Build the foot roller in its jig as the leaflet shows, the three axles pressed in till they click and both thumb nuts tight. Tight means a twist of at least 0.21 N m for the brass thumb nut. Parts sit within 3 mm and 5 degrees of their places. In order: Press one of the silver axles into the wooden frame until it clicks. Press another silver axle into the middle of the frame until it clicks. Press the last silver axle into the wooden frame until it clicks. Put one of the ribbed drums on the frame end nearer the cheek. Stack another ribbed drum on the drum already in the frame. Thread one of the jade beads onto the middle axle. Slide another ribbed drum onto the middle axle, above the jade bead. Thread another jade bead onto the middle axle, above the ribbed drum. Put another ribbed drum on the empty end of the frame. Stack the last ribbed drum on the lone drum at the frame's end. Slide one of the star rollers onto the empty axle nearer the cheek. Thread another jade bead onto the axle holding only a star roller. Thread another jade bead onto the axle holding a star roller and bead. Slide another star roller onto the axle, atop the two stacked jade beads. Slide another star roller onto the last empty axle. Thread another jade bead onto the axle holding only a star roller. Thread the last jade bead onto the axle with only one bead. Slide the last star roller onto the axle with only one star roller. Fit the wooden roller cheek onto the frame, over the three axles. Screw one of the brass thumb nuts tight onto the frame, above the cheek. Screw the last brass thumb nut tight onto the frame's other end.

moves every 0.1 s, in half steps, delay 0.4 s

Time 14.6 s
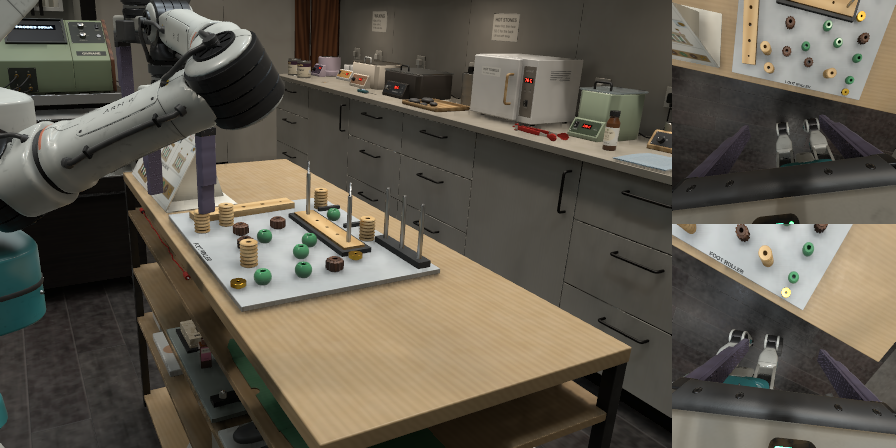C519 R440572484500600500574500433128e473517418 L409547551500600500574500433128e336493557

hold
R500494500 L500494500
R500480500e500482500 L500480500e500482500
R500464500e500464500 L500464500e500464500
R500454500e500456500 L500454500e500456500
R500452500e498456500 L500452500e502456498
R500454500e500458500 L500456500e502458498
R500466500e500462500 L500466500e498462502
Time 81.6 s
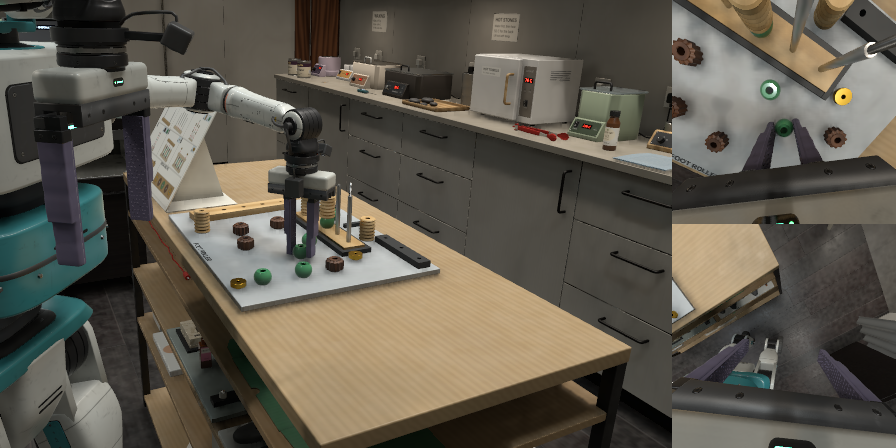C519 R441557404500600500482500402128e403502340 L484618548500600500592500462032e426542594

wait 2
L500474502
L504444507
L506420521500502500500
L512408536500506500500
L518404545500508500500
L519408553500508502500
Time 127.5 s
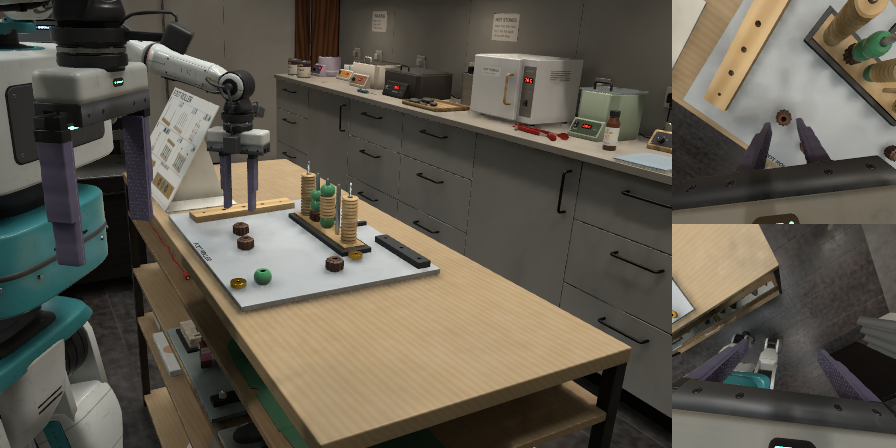C519 R441557404500600500482500402128e403502340 L449604580500600500597500474046e377520597

L500556502
L500554502
L500538500
L500520500
L500508500
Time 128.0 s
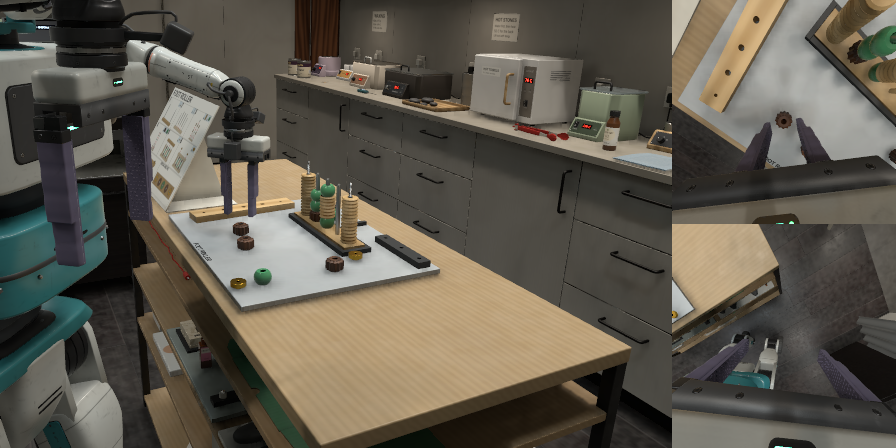C519 R441557404500600500482500402128e403502340 L448610580500600500597500474046e380520598

hold
hold
L500500500500500500460
L500500500500500500460
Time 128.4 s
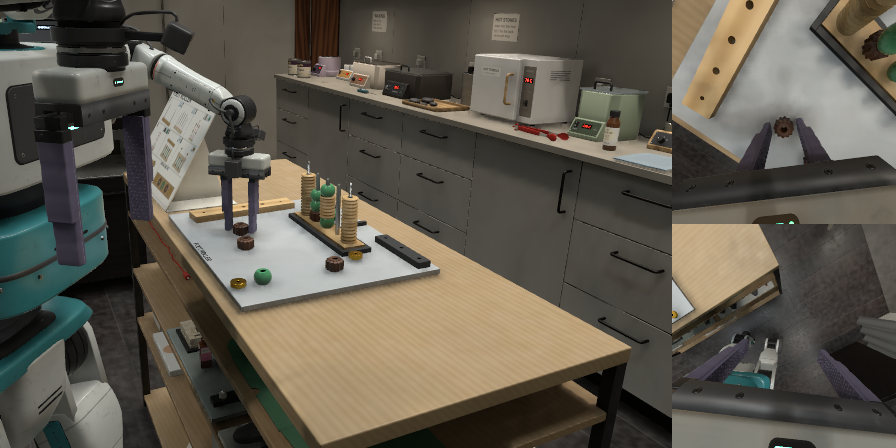C519 R441557404500600500482500402128e403502340 L449617580500600500597500474046e382520598

L500500500500500500460
L500500500500500500460
L500500500500500500490
L500500500500500500490
L500500500500500500490
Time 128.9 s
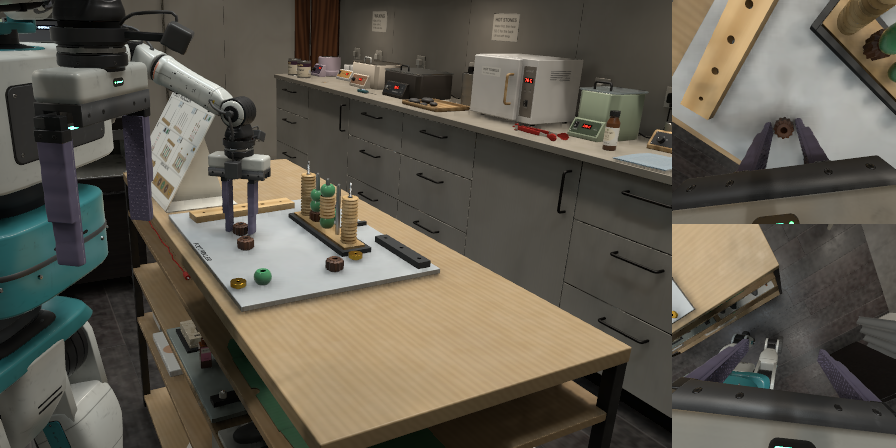C519 R441557404500600500482500402128e403502340 L449618580500600500597500474035e382520598

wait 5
L502478502
L511454504
L531440510e505510503
L553434519e528522508
L569436526
L573442527
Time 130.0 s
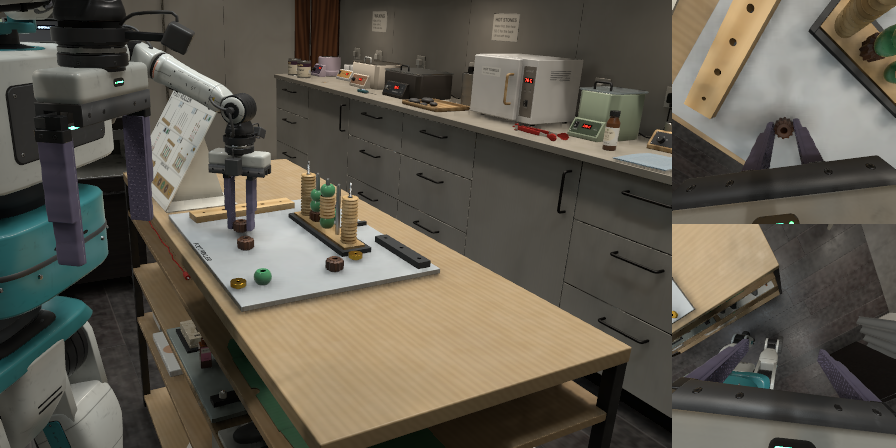C519 R441557404500600500482500402128e403502340 L449614580500600500597500474034e381520598

L575442527
L576442529
L576444529
L576444529
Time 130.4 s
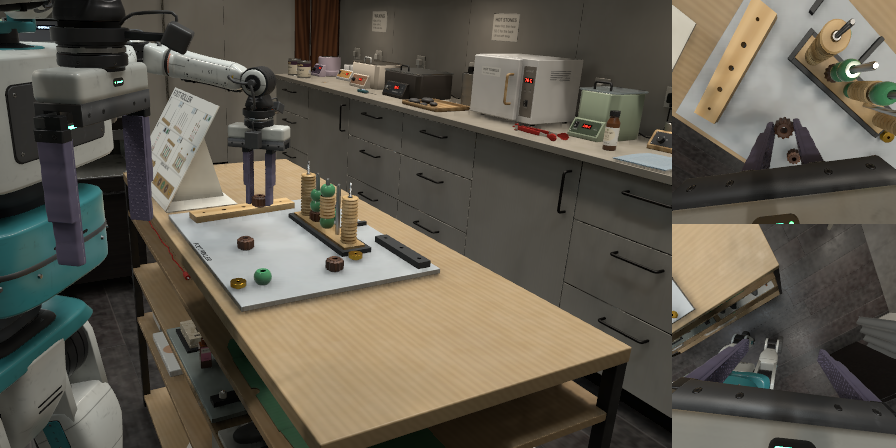C519 R441557404500600500482500402128e403502340 L463599586500600499597500474034e390525600

L575444527
L569450526
L551478520
L531508512
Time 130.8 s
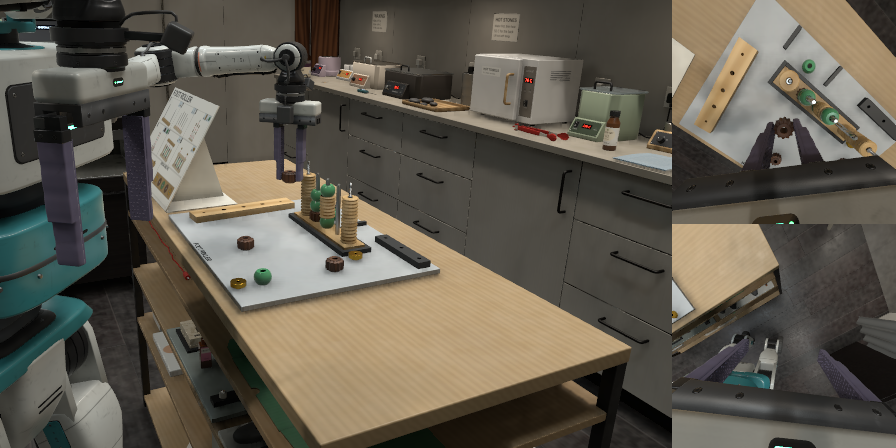C519 R441557404500600500482500402128e403502340 L480586592500600499597500474034e406531600

L514514507
L503508504
hold
hold
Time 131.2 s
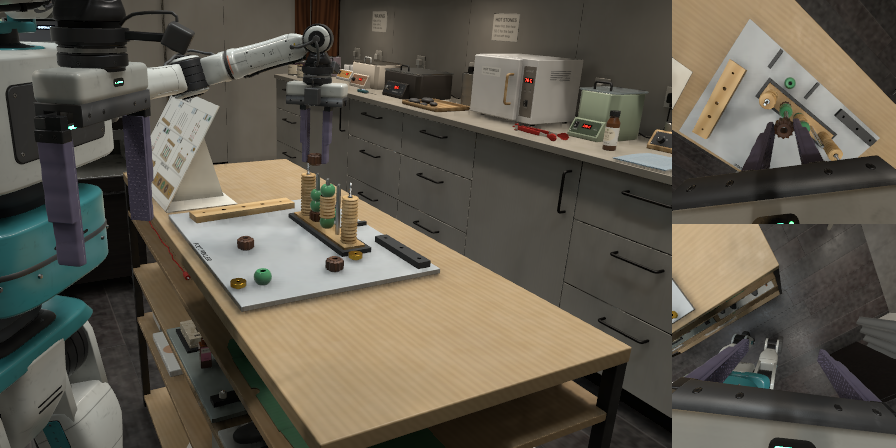C519 R441557404500600500482500402128e403502340 L490580596499600499597500475034e418535597

hold
L500516500
L500530500
L500534500
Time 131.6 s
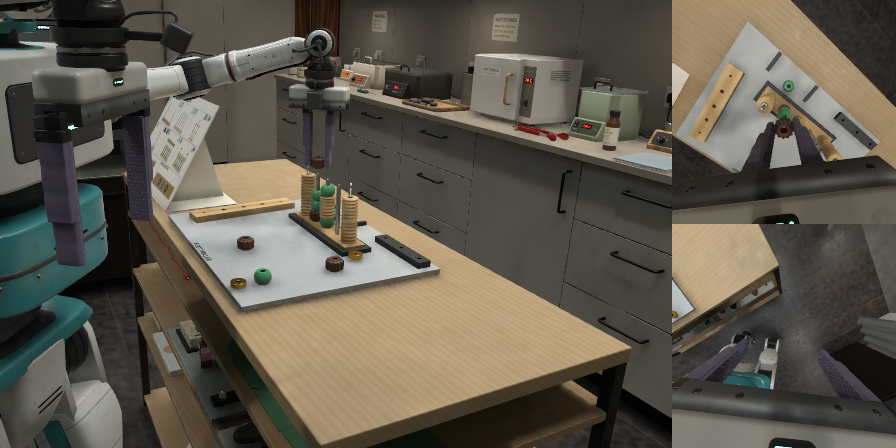C519 R441557404500600500482500402128e403502340 L491582596500600500597500474034e419535597

L500534498
L500534500
L500532500
L500526500
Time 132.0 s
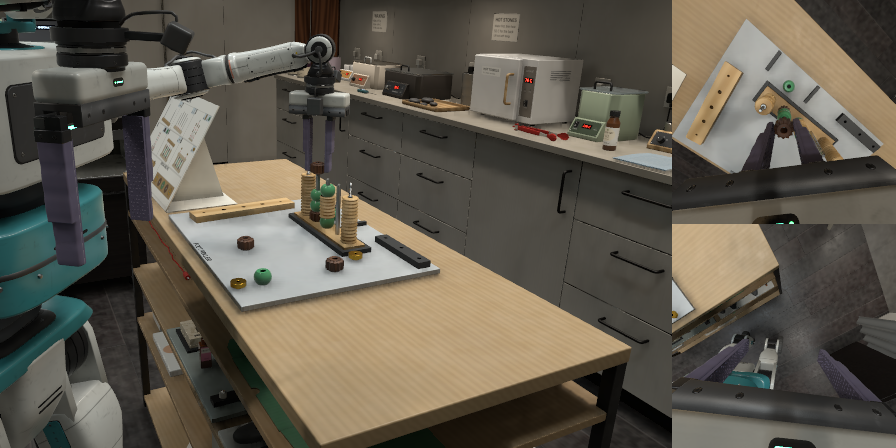C519 R441557404500600500482500402128e403502340 L491587596500600500597500474034e418535597

L500516500500500500510
L500508500500500500509
hold
hold
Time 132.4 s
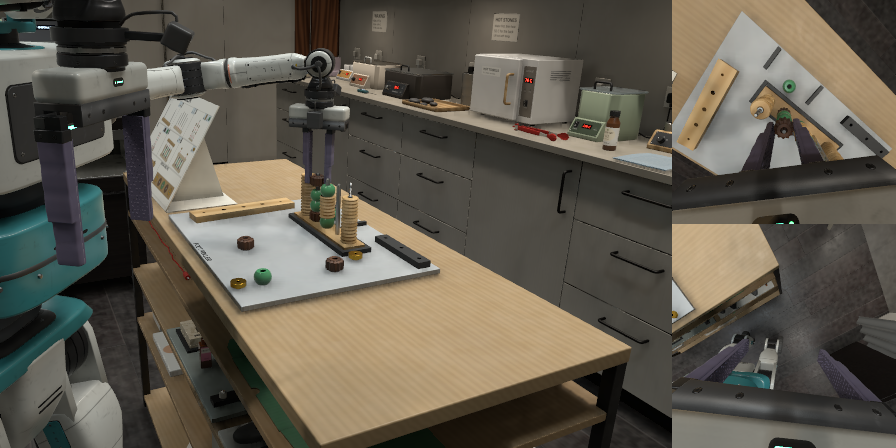C519 R441557404500600500482500402128e403502340 L491594596500600500597500474034e417535598

hold
hold
hold
hold
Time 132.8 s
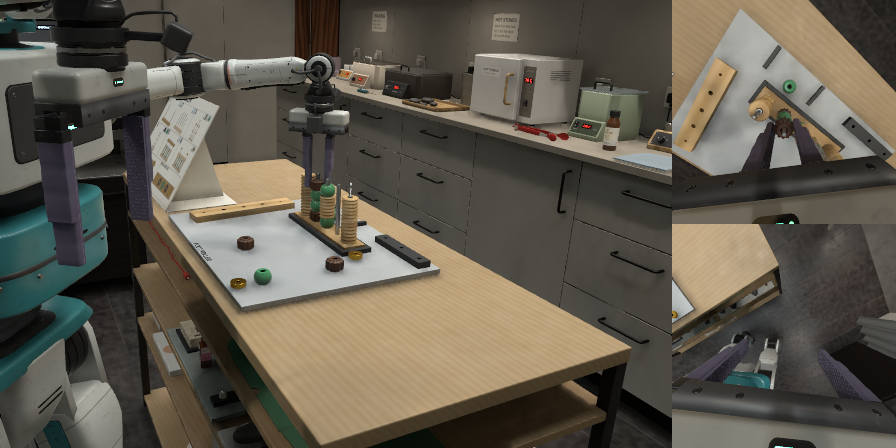C519 R441557404500600500482500402128e403502340 L491595596500600500597500474040e417535598

L500476500
L500450500
L500424500
L497414496500500500503
L476430474
L455458452
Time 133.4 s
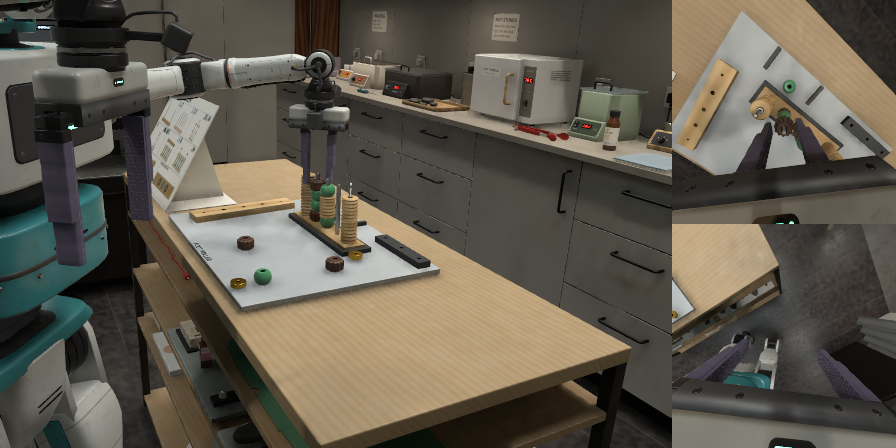C519 R441557404500600500482500402128e403502340 L491591596500600500597500474043e417535598

L438482438
L432496429
L429500427
L429502425e453490508
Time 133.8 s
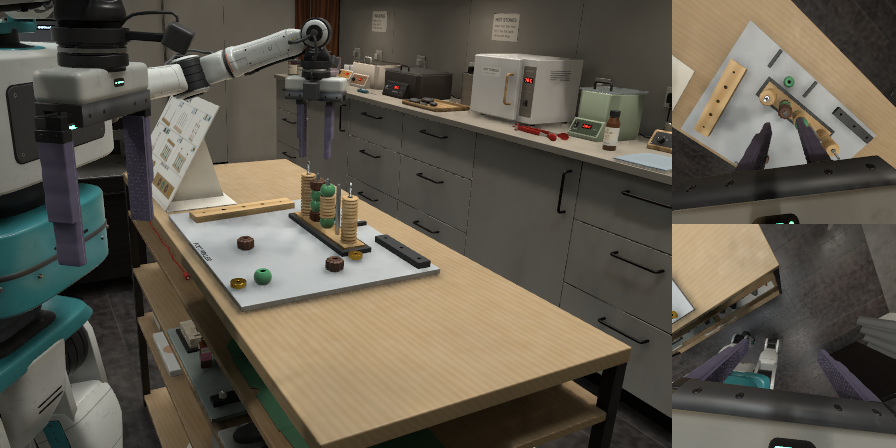C519 R441557404500600500482500402128e403502340 L488576593500600500597500474046e418535597

L427502425
L429502425
L431512427
L437526434
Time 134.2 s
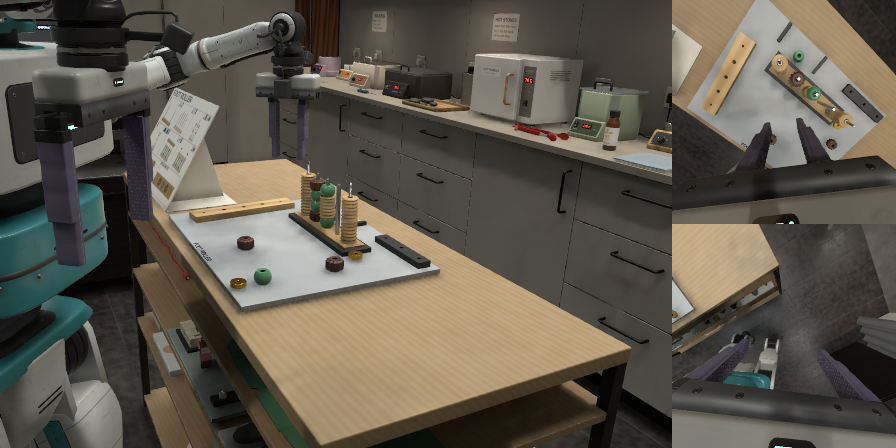C519 R441557404500600500482500402128e403502340 L474574578501600501597500474046e407530600

L458556456
L479586478
L492600491
L497596496
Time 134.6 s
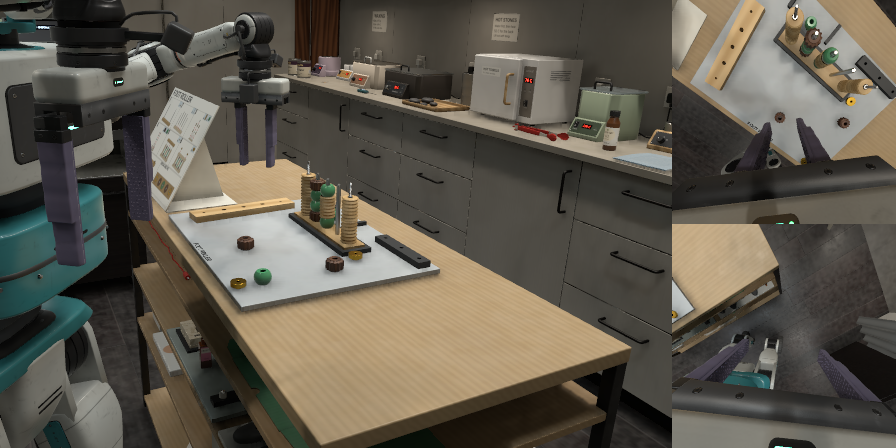C519 R441557404500600500482500402128e403502340 L457577560501600501597499474046e396528600

L500576498e502500500
L500552500e500506502
L500526500
L500510500
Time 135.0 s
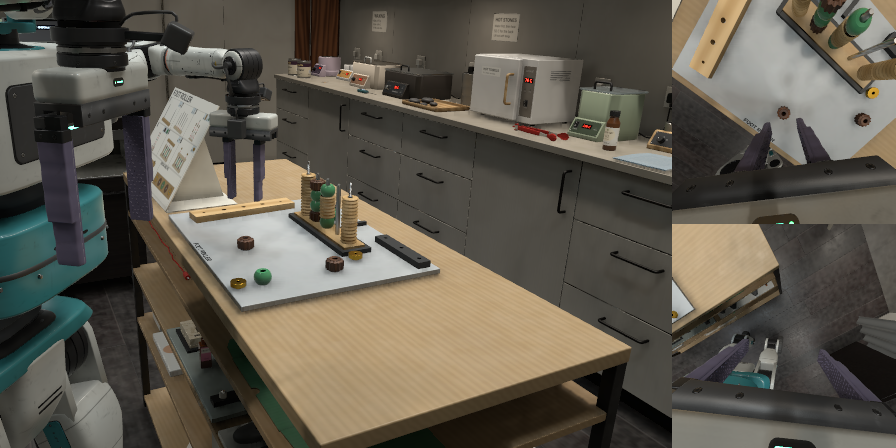C519 R441557404500600500482500402128e403502340 L455594557500600500597500475046e393526600

hold
hold
hold
L500522500
